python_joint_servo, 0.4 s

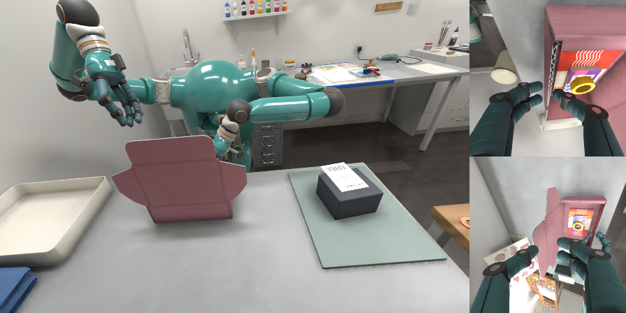R joints 131 68 -53 89 -82 97 54, 583 -145 1114, 39 29 -87, -92 2 -40, 28, tips 0 -23 146, 12 22 147, -12 22 147. L joints 107 59 -64 116 -89 61 78, 481 -21 862, 11 -56 -82, 99 0 13, 15, tips 0 17 145, 12 -16 146, -12 -16 146. Torso joints 330. Base. Camera 1035 121 1293, -83 -6 -56, 0 100 -9
right.servo_j([2.291, 1.181, -0.919, 1.547, -1.426, 1.685, 0.938])
right.gripper.move(0.028)
right.move_thumb(0.000, -0.023, 0.146)
right.move_index(0.012, 0.022, 0.147)
right.move_middle(-0.012, 0.022, 0.147)
left.servo_j([1.872, 1.038, -1.111, 2.022, -1.554, 1.058, 1.365])
left.gripper.move(0.015)
left.move_thumb(0.000, 0.017, 0.145)
left.move_index(0.012, -0.016, 0.146)
left.move_middle(-0.012, -0.016, 0.146)
torso.move(0.330)
base.move(0.000, 0.000, 0.000)

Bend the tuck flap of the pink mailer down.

right.servo_j([2.511, 0.755, -1.161, 1.073, -1.598, 1.826, 0.865])
right.gripper.move(0.029)
right.move_thumb(0.000, -0.024, 0.146)
right.move_index(0.012, 0.023, 0.147)
left.servo_j([1.865, 1.032, -1.117, 2.023, -1.570, 1.051, 1.369])
left.gripper.move(0.006)
left.move_thumb(0.000, 0.011, 0.145)
left.move_index(0.012, -0.009, 0.147)
left.move_middle(-0.012, -0.009, 0.147)
